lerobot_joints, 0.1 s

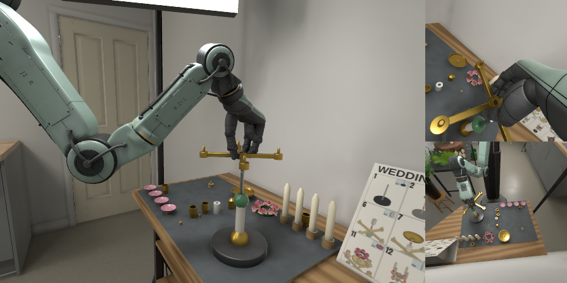R joints 27 25 112 20 -104 -23, 619 -179 1139, 0 0 -100, 99 11 0, 31, tips 20 31 148, 30 80 150, 9 81 150, -13 52 68. Torso joints 783. Base. Camera 211 -643 1277, 55 82 -18, 83 -55 3
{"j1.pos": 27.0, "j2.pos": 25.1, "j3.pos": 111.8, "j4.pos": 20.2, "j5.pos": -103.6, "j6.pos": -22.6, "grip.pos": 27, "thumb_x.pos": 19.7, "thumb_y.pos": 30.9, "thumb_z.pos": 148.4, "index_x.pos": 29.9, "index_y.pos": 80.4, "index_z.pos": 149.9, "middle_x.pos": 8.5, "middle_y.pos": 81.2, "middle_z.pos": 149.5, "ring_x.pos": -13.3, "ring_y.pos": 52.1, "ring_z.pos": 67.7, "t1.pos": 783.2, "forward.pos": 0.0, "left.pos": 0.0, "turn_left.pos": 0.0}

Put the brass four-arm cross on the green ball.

{"j1.pos": 31.7, "j2.pos": 26.1, "j3.pos": 109.5, "j4.pos": 23.5, "j5.pos": -103.9, "j6.pos": -27.1, "grip.pos": 14, "thumb_x.pos": 23.7, "thumb_y.pos": 66.1, "thumb_z.pos": 135.4, "index_x.pos": 28.6, "index_y.pos": 63.0, "index_z.pos": 144.6, "middle_x.pos": 7.1, "middle_y.pos": 63.6, "middle_z.pos": 142.6, "ring_x.pos": -13.3, "ring_y.pos": 51.6, "ring_z.pos": 67.6, "t1.pos": 783.3, "forward.pos": 0.0, "left.pos": 0.0, "turn_left.pos": 0.0}
